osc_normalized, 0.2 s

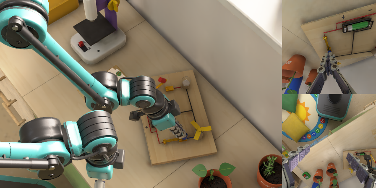R 505 35 880, 0 0 -100, 0 100 0, 116. L 675 270 688, 43 4 -90, -27 96 -8, 0. Camera 638 -338 1936, -6 50 -86, 99 12 -1

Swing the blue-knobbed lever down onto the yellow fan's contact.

[-0.005, -0.001, 0.002, 0.000, 0.000, 0.000, -1.00, -0.006, -0.007, 0.042, 0.000, 0.000, 0.000, 1.00]
